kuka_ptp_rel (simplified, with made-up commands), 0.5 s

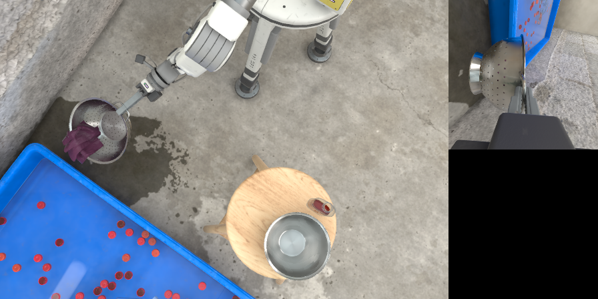R joints 0 105 -24 85 -164 72 107, 555 -235 312, 88 -34 -34, 37 3 93, 5. Torso joints 13. Camera 612 201 1438, -12 -9 -99, -57 82 -1

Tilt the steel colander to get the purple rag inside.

PTP_REL {A1 -1.69, A2 -4.36, A3 -1.23, A4 9.04, A5 -0.42, A6 5.66, A7 3.33}
GRIP(0.0)
SET_torso({t1 -1.1})
